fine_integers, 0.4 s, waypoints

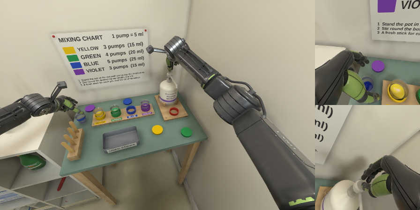R 755 -67 243, 25 -2 -97, 96 -15 25, 3, tips 15 38 124, 23 56 126, 6 55 125, -10 41 66, -22 39 60. L 583 421 111, 35 -35 -87, -71 -70 0, 80, tips 15 1 124, 24 -94 125, 6 -95 125, -10 -40 65, -21 -39 59. Base. Head 0 43. Camera 107 3 577, 73 0 -68, 0 -100 0
75540,-6650,24323,22334,19229,2639,258,1532,3805,12403,2349,5578,12553,644,5547,12524,-969,4062,6579,-2153,3890,5987,58317,42120,11061,26373,-11007,7097,7984,1466,66,12381,2375,-9386,12497,602,-9451,12520,-990,-4025,6549,-2130,-3900,5932,0,0,0,12,7501

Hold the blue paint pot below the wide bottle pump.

75638,-6727,24243,22340,19230,2636,285,1516,3803,12399,2357,5576,12538,641,5605,12537,-975,4020,6566,-2135,3874,5936,57865,43516,10690,26303,-10994,7108,8012,1454,122,12391,2364,-9404,12478,595,-9447,12499,-992,-4026,6550,-2100,-3900,5954,-3,-6,-5,9,7498
